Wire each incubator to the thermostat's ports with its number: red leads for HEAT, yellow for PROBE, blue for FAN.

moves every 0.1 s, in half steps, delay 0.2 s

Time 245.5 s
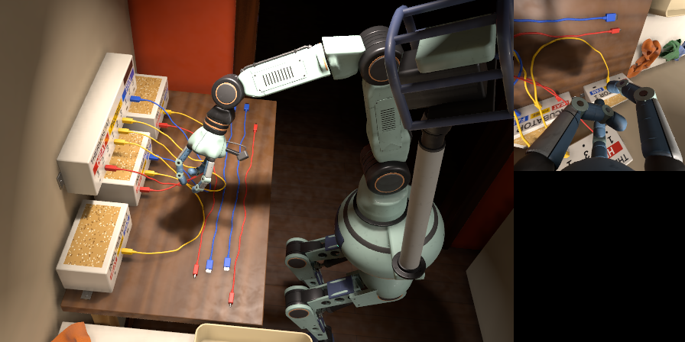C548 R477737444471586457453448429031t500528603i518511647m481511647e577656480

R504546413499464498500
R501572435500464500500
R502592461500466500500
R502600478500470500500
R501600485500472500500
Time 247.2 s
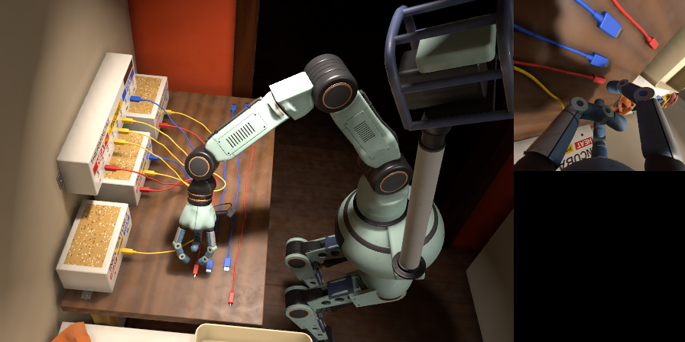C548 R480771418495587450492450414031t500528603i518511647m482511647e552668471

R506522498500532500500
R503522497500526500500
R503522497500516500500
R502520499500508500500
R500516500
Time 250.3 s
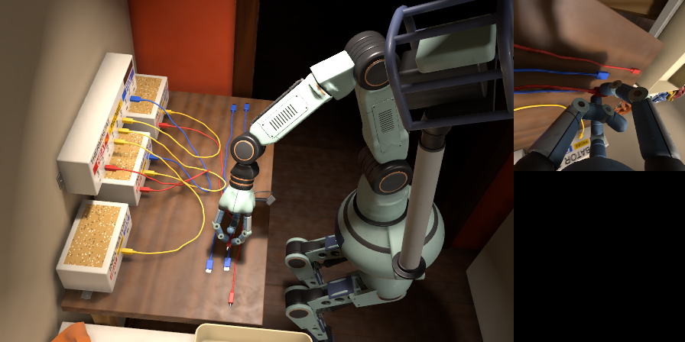C548 R506766433488587451480450416017t500528602i512502643m490500642e578655479

R564460574502530499500
R553452578502536499500
R540446577499536498500
R520444570499538498500
R501440559501538497500
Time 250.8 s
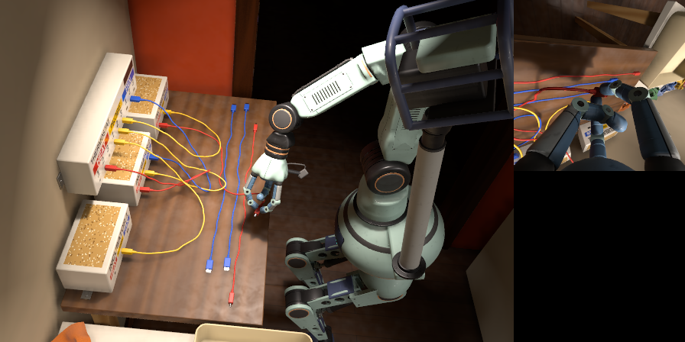C548 R521754453477586455460450423017t500528602i512502643m490500642e608651481

R484438549501538497500
R469440537502538499500
R454442530502538499500
R443440524500538500500
R435444520500538500500
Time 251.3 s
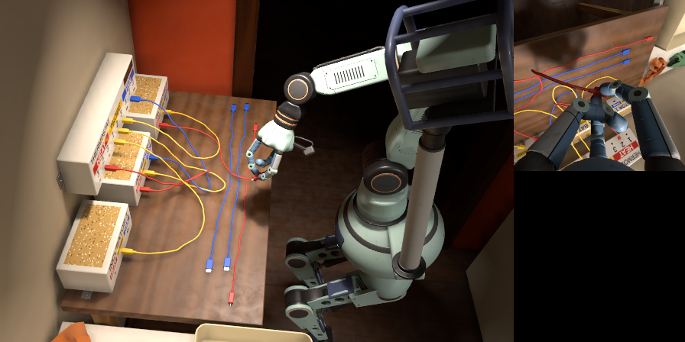C548 R515737466463587467435450442017t500528602i512502643m490500642e619652478

R428450518500538500500
R419458513500538500500
R412464510500538500500
R405474508500536500500
R400482506501536502500
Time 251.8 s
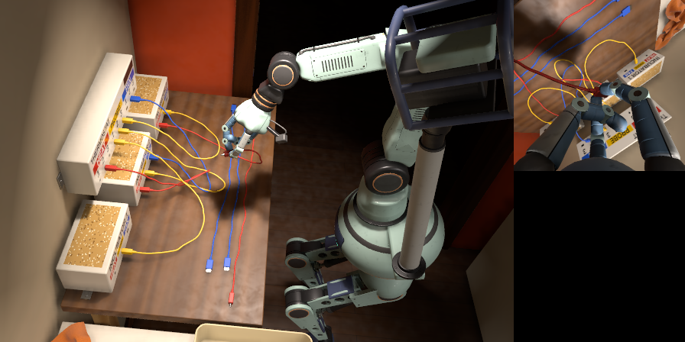C548 R494724470455587482419451468017t500528602i512502643m490500642e608651481

R396488503501536502500
R396494501499534503500
R396498503499530503500
R398500502501524502500
R401502503500518500500
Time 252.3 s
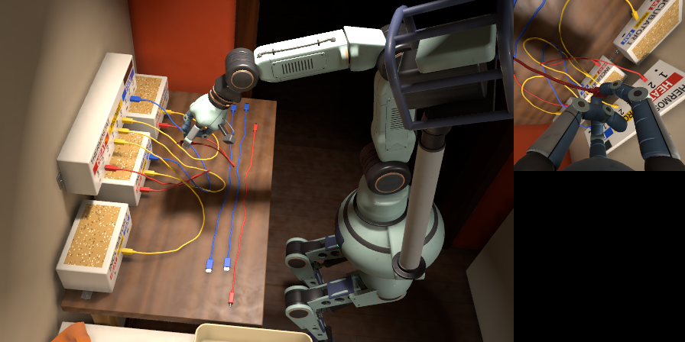C548 R466721471451587497413451495017t500528602i512502643m490500642e583654481

R401506505498514501500
R407510507501512502500
R413510507501510502500
R433512504
R455514504
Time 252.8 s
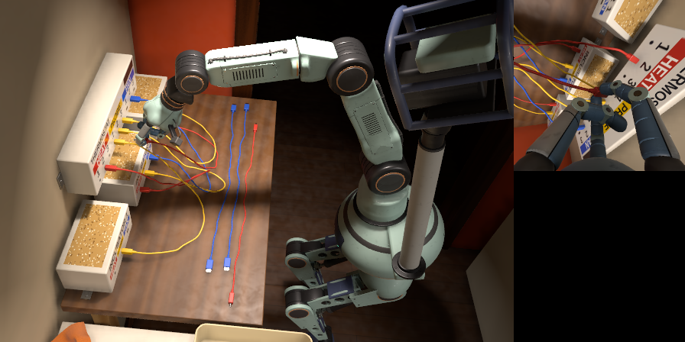C548 R440723473451587503413451506017t500528602i512502643m490500642e557665478

R480508503
hold
R500500500
hold
hold
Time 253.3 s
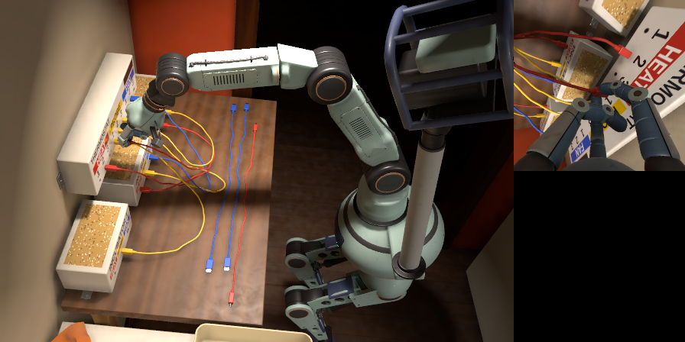C548 R434725473451587504413451507017t500528602i512502643m490500642e551669478

hold
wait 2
R497510493
R492520484501498502500
R488530474501494504500
R485534471499494503500
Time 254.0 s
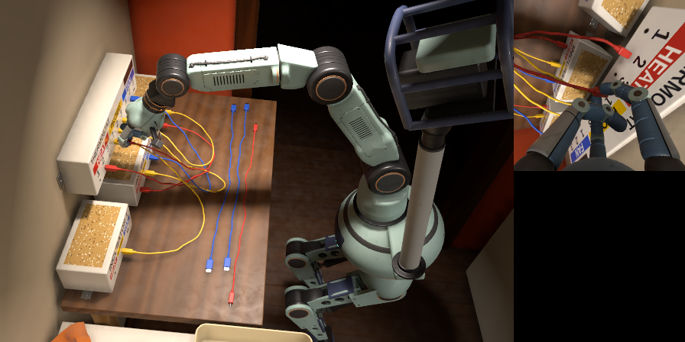C548 R433726472451587504413450506017t500528602i512502643m490500642e551669477

R486528480
R489514493501498502500
R491504499
R494502500500500500500
R494502500
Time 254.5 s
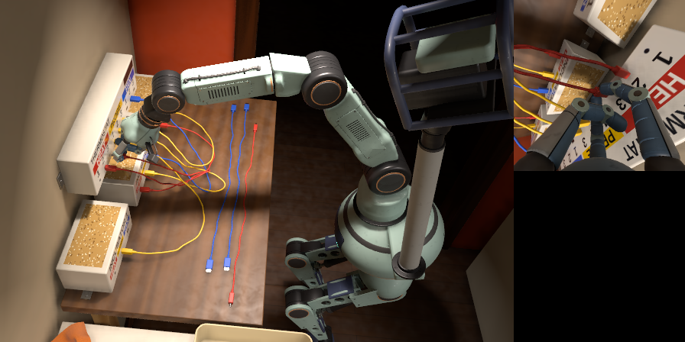C548 R430732467449586502414449503017t500528602i512502643m490500642e548671476

R494500502
R492498501
R492498501
R494500500
hold
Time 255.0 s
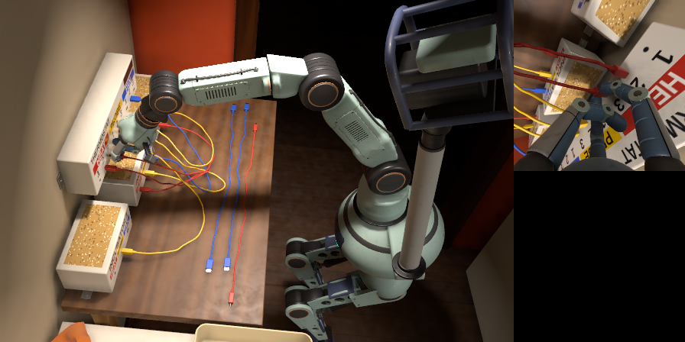C548 R428733467449586502414449503017t500528602i512502643m490500642e546673476

hold
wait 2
R490502502
R484502502
R479502501
R479502501
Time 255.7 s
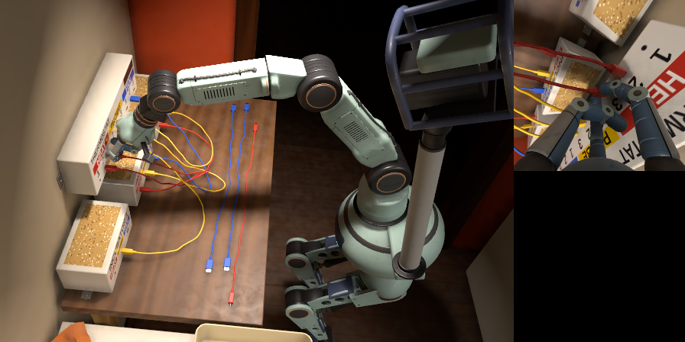C548 R427732468449586502414449503017t500528602i512500642m490498641e545674476

hold
R487504500
hold
hold
hold
R498506501
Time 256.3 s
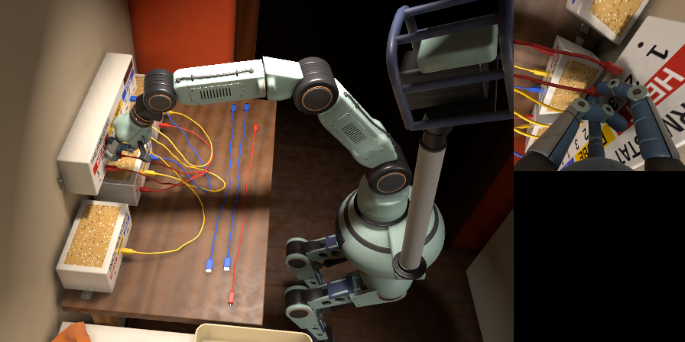C548 R426732468449586502414449503018t500528602i512497640m490495639e544675476

R504506500
R504504500
hold
hold
hold
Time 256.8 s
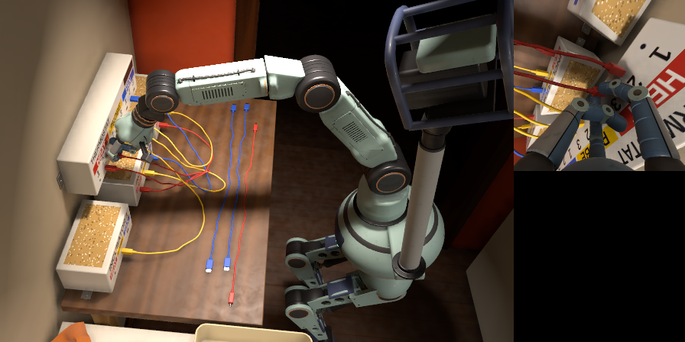C548 R427732468449586502414449503017t500528602i512500642m490498641e545673476

hold
Ri510506499m488507501
Ri510506498m490506499
Rm490506498
R500502500t500500501i511507501m487508502
Ri502505504m495507505
Ri497503505m502504505
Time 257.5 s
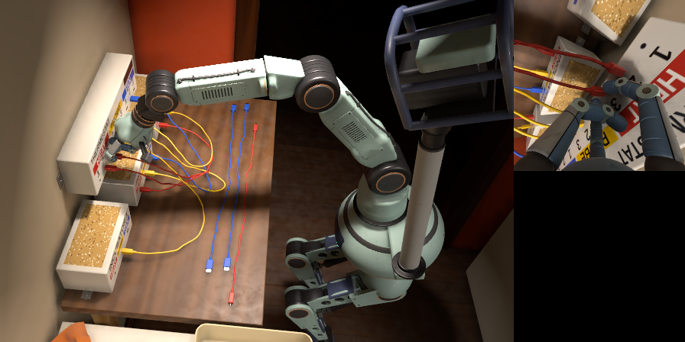C548 R426733468449586502414449503029t500528602i521505640m481503639e545674476

Ri494501504m506502504
Ri496501503m505501503
hold
Ri499501501
hold
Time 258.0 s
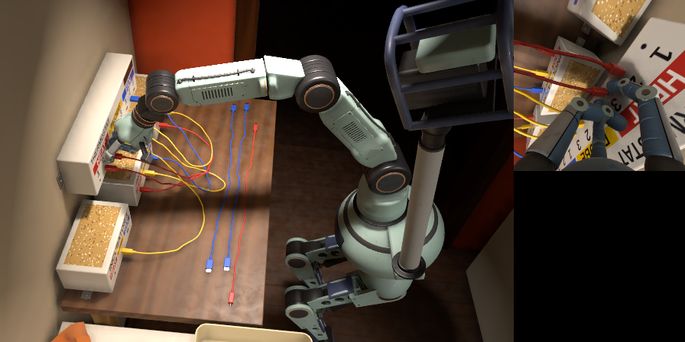C548 R427733468449586502414449503031t500528603i519510646m481510646e545674476

Ri499500500
hold
R502496499
R506494498
R516498496501502508500
R526504496501506515500
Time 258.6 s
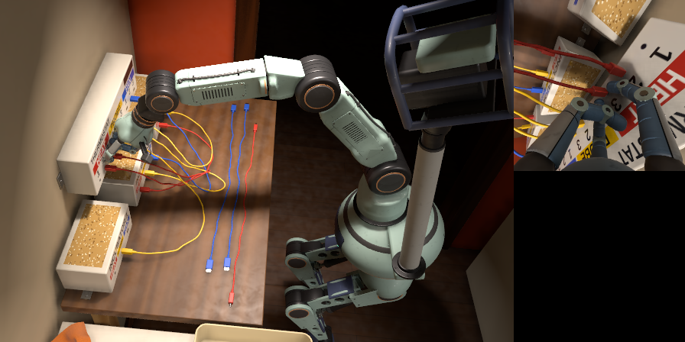C548 R427732468449586502414449503031t500528603i518511646m482510647e546673476

R530506500502506516500
R527510498502504512500
R520510497500502506500
R512506498
R504504500
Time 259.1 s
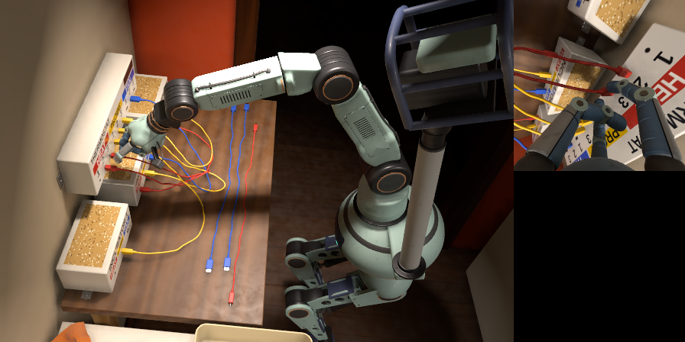C548 R433734467440580505421440505031t500528603i518511646m482510647e556666476

hold
R500500500
hold
Ri491495500m508496500
Ri488493499m513493498
Ri487492497m513492497
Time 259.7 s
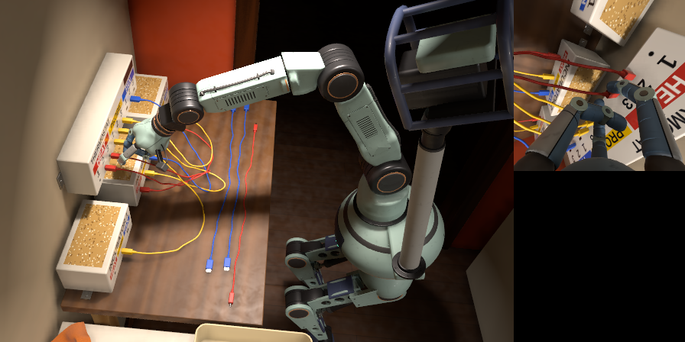C548 R434734467439579505421439506029t500528603i517510647m483510647e556665476

hold
Ri492496497m509495497
Ri487494495m513494495
Ri483493492m517493492
Ri480493489m520493488
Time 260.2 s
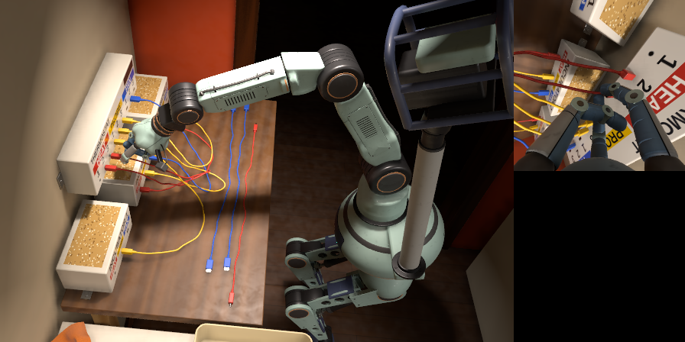C548 R434734467439579505421439506015t500528603i509503647m492503647e556665476

Rt500500499i477493485m522494486
Ri476495485m522495486
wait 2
R496500501
R490500502
R488500502
R484498504i494503497m505503497
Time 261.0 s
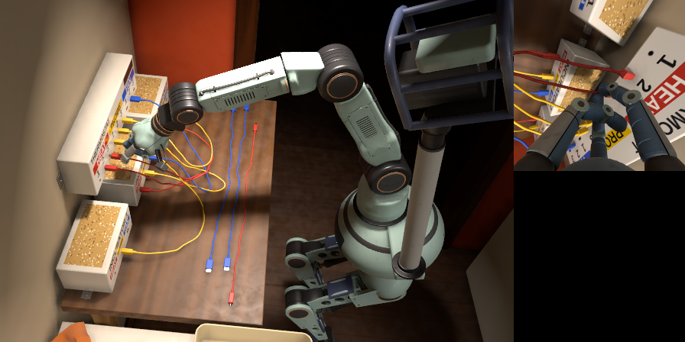C548 R433734467439579505421439506013t500528602i508501646m493501646e555666476

R482496503i491507495m508507496
R477498502501500502500i487511494m512512495
R475500503t500500499i485512494m514512495
R473498502i485512496m516511496
R471500502i483511497m518510496
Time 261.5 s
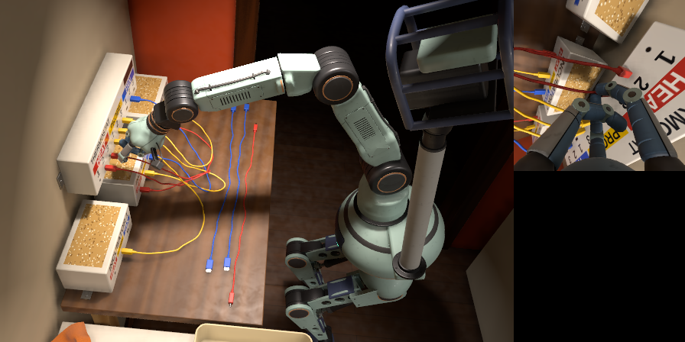C548 R431733467440580505421440506014t500528602i508497642m492498643e553668476

R467500504
R463504505
R461506504
R463508505t500500502i494514503m505513503
Ri494517505m505518505
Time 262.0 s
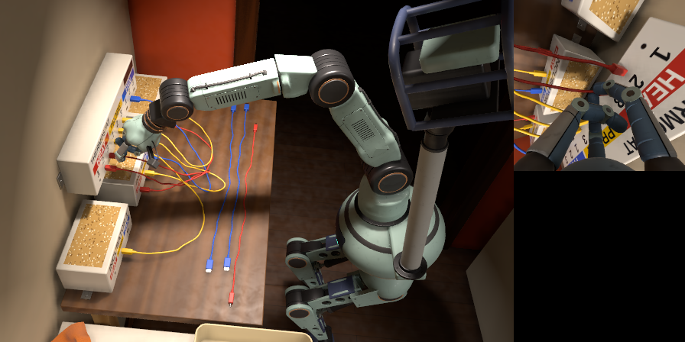C548 R429732467440580505420440506018t500528601i509491641m493492642e550670476

Ri496519507m502520507
Rt500500499i497519507m498522508
Ri499520508m494524510
Ri502522508m491526510
hold
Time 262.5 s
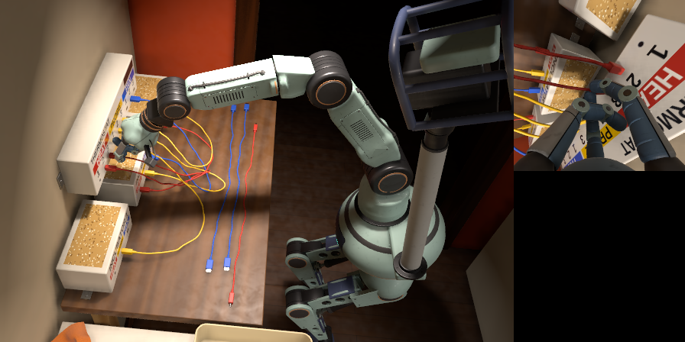C548 R428732467440580505420440506022t500528602i509487642m492488641e549670476

R476508505
R493510505t500500501i498519505m513497493
R509508501i488515496m519495490
R515504499i483511493m522492487
Rm522490486
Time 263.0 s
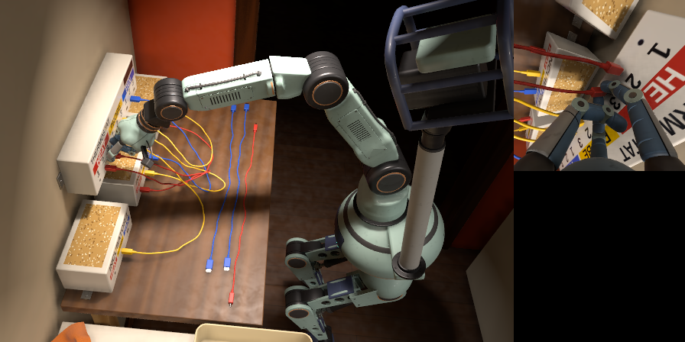C548 R426733468439579505421439506020t500528602i513505649m489507648e550670476

Ri482502492m520490487
R500500500i482498491m519491487
Ri481497491m519492488
Ri482497491m518494489
Ri482496491
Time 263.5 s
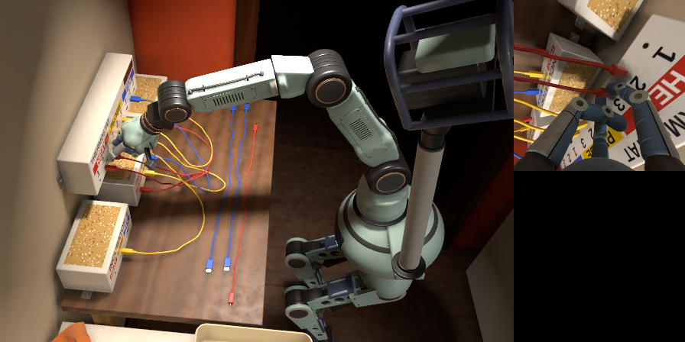C548 R427734468439579505421439505022t500528602i514512649m492507647e551669476

hold
Ri487498494m514496492
Ri509505500m490506499
Ri513508500
Ri513508500m490505499
Ri510507501m487507500
R500500500i505505502m494503501
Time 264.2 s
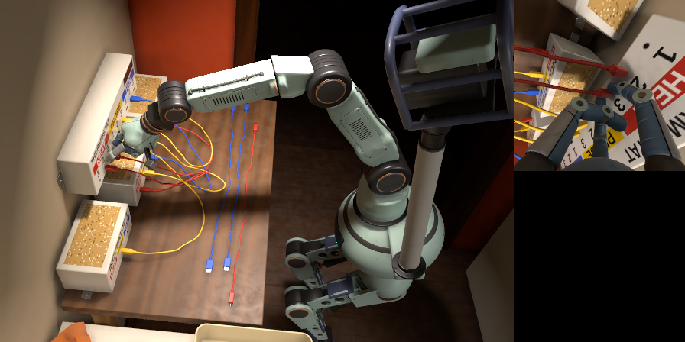C548 R428734468439579505421439505032t500528603i521515648m485511645e551669476

Ri499503504m497502502
Ri491500502m501499501
Ri487499501
Ri484498499
Ri487498498
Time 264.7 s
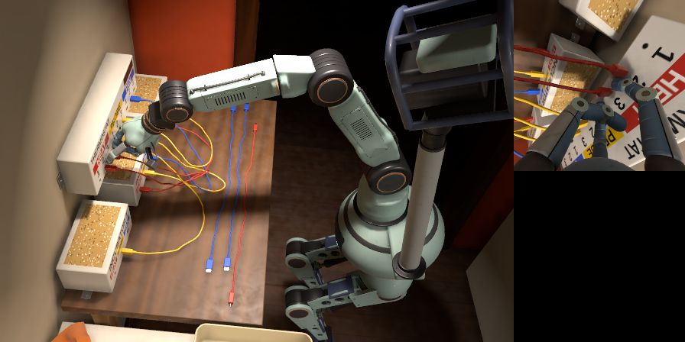C548 R428733468439579505421439505037t500528602i521515650m478515647e551669476

Ri494500497
Ri503502497
Ri507503498m499499500
Ri509506500
Ri507505502
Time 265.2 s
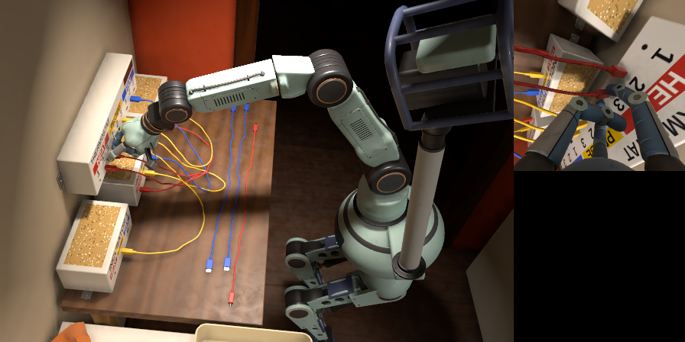C548 R428734468439579505421439505033t500528602i514514648m479514647e551669476

Ri506503503m499500500
Ri504502504
Ri501501503
Ri499502503
Ri498503502
Ri498505501
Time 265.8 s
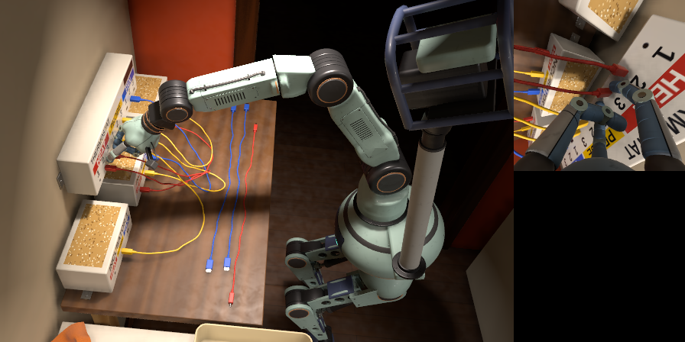C548 R428733468439579505421439505035t500528602i518514651m477513647e551669476

Ri498507499
Ri499509497
Ri502511497
Ri504511497
Ri506510499
R502490499i507508502
R510478498i507504505
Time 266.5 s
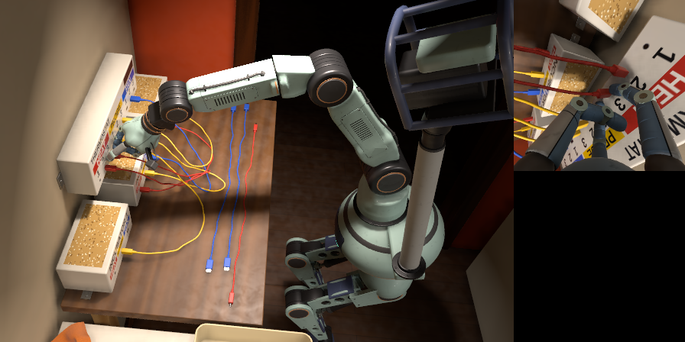C548 R428734468439579505421439505036t500528602i516518647m477513647e551669476

R526470495500496500500i500496504
R543470490500490500500i495490502
R558484485499480498500i497492499
R566504477500470496500i501497497
R569518474500466496500i504500497
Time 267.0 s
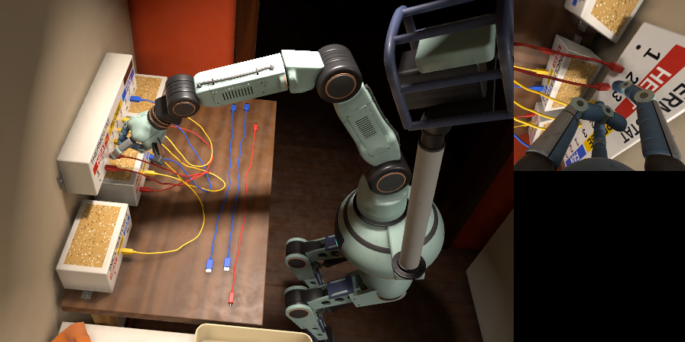C548 R435728466439579502421439501036t500528602i519515651m477513647e560663477

R572522471501464497500
R572518469501464497500i503500499
R568516464500462496500i502500499
R563514457500462494500
R559512452500462496500
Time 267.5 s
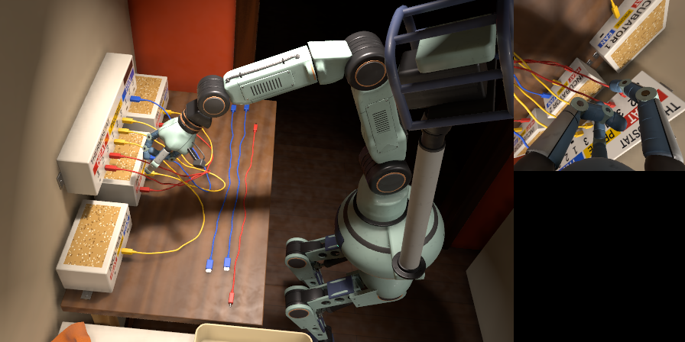C548 R455732458443581484423441475037t500528602i522513647m477513647e574657479

R555508447501464497500
R553508442500464496500
R552506440500464496500
R549506437501462497500
R546508440501462497500
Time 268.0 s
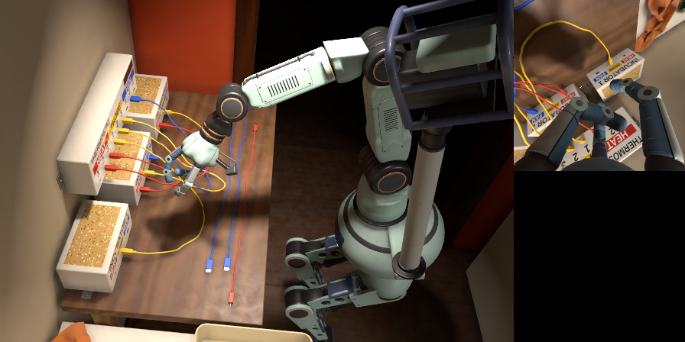C548 R471735443455583467434444449038t500528602i523513647m477513647e581655480

R543512443501464497500
R539522449501464497500
R533534458503464497500
R522546468503464497500
R516558479501464497500
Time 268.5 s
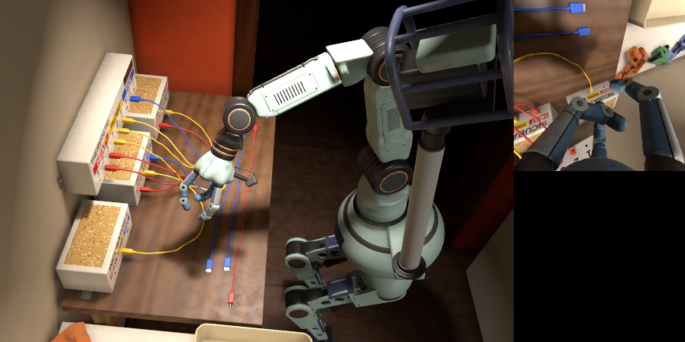C548 R483739428470584455455446429038t500528602i523513647m477513647e579655479

R510568486502464499500
R505578492502464499500
R503580497502466499500
R501580497502468499500
R501570497502476499500
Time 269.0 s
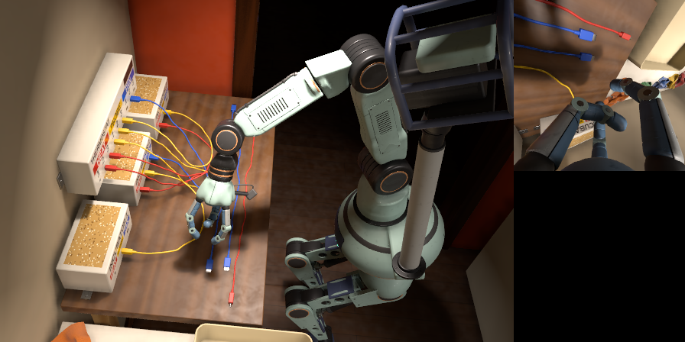C548 R488757423488586450480449416038t500528602i523513647m477513647e566660475

R500552500
R500528500
R500512500
hold
hold
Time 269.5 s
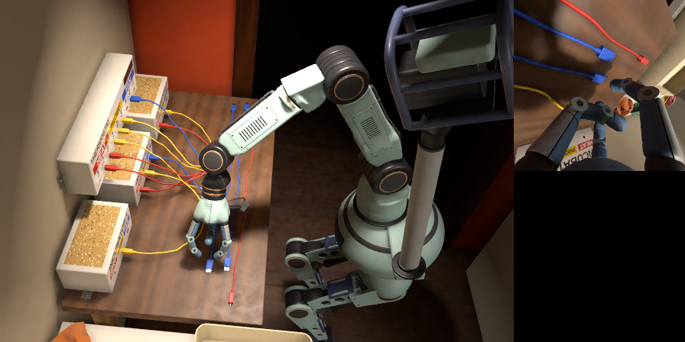C548 R488771423495586450492450414038t500528603i523513647m477513647e558665473

hold
hold
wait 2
R504512500
R507526502
R507532502502498499500
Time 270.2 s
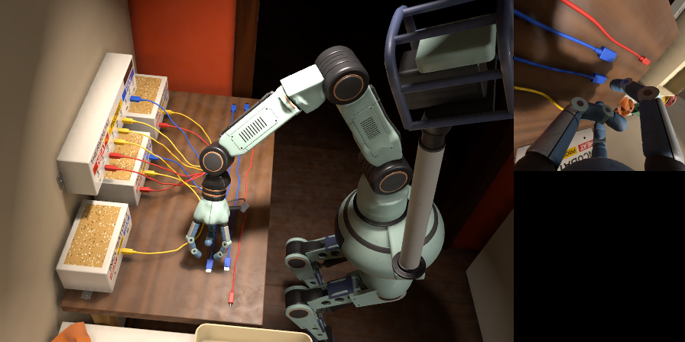C548 R488772423495586450492450414038t500528603i523513647m477513647e558665473

R503530503
R503524501
R500516500
hold
R500502500
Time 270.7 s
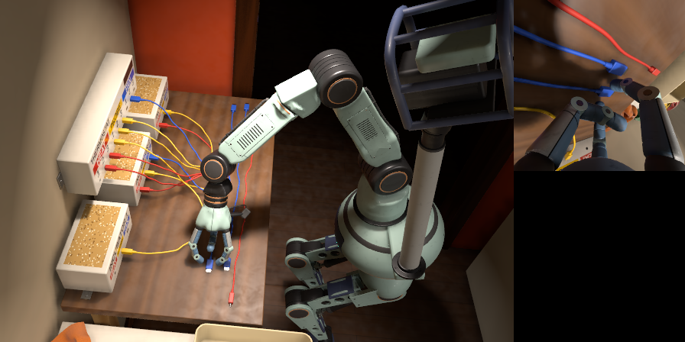C548 R489779423496587451492450413038t500528602i523513647m477513647e554667472

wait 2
Ri492495500m508495500
Ri484490495m516490495
Ri481489490m519489490
Ri480489488m519489488
Ri480491487m520491487
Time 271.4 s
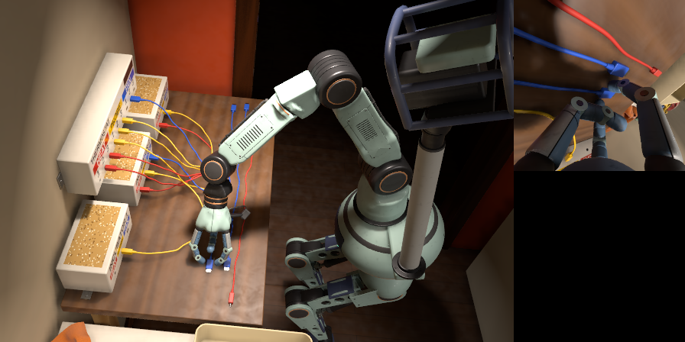C548 R489779423496587451492450413025t500528602i515508645m485508645e554667472

Ri478495487m522495487
Ri477498487m523498487
Rm523499487
Rt500500499
hold
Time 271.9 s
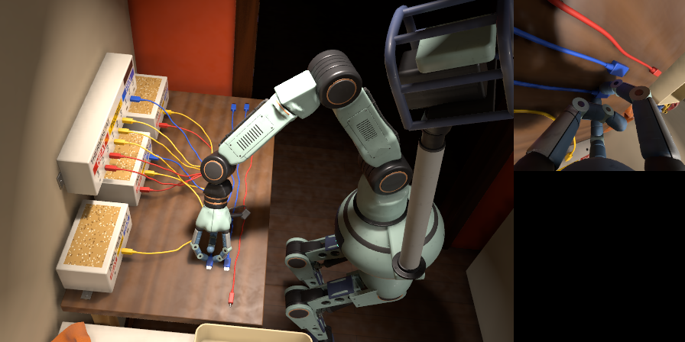C548 R489779423496587451492450413021t500528602i513502643m487502642e554667472

hold
R500486500
R500472500
R500458500
R500448500500502500500
R500438500500512500500
R500432500500524500500
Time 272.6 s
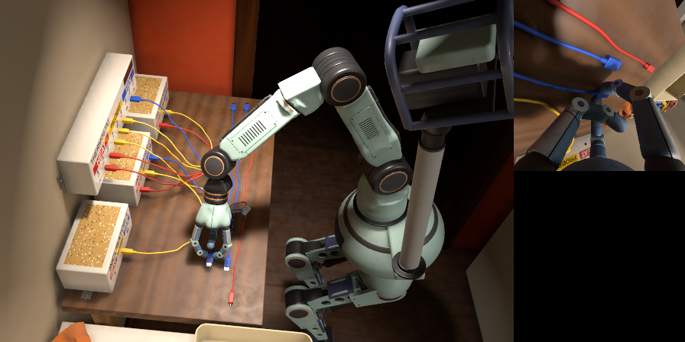C548 R489772423496587451492450413021t500528602i513502643m487502642e559664474

R501428502500532500500
R501426502500534500500
R496428501500536500500
R493432503500536500500
R488440507500536500500
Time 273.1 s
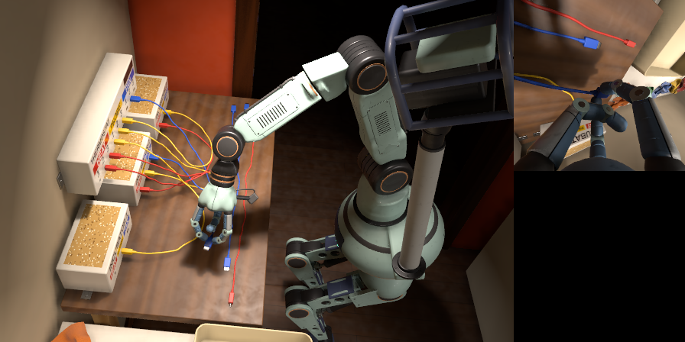C548 R489753424483587454471451418021t500528602i513502643m487502642e574657477

R479448512500536500500
R470460516497536499500
R463468520500536500500
R456478525500536500500
R448486528500536500500
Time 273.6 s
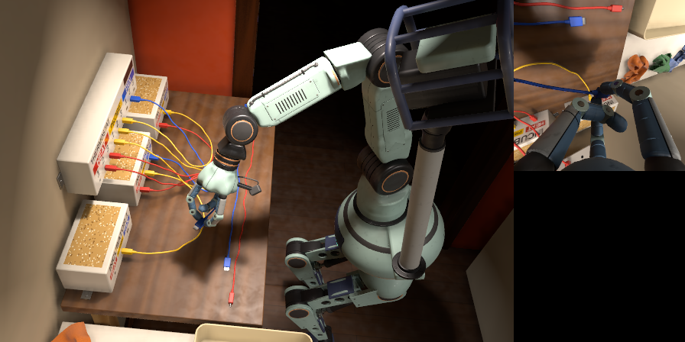C548 R483739427468587462445450433021t500528601i513502643m487502642e580655478

R444496532500536500500
R440502533500538500500
R443512530500538500500
R448520526501536502500
R456530521501536502500
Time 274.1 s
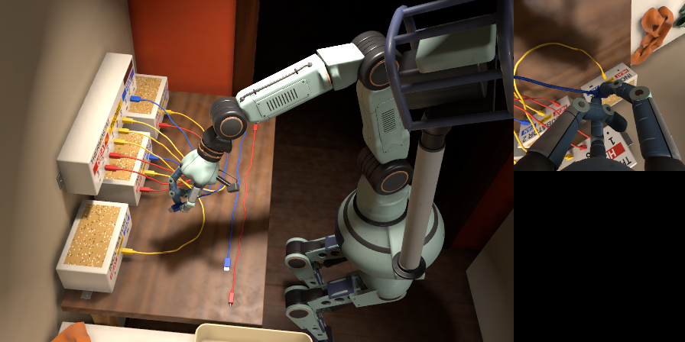C548 R467737435457587475425450456021t500528602i513502643m487502642e572657476

R465540515500536500500
R472552511500538500500
R477562507501538502500
R482570503501538502500
R484570502500536500500
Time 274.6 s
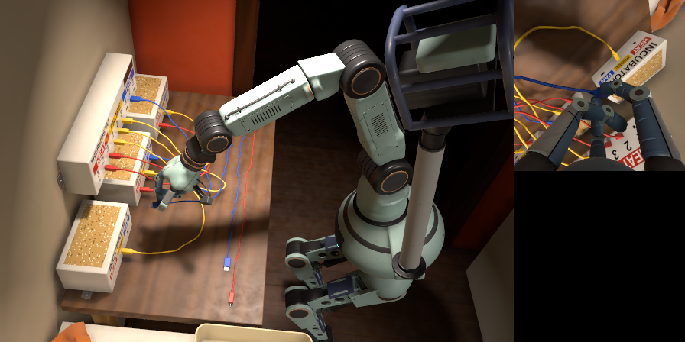C548 R457748440451587491415450484021t500528601i513502643m487502642e563662472

R472562506500530500500
R461548510500520500500
R458530514500510500500
R462516512
R478506508
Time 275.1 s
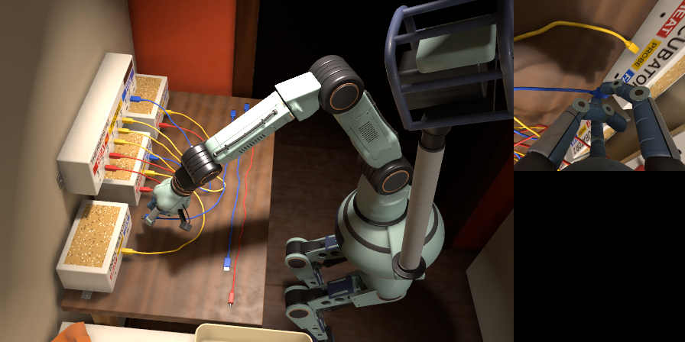C548 R449764442450587504413450506021t500528602i513502643m487502642e551670468

hold
R500498500
hold
hold
hold
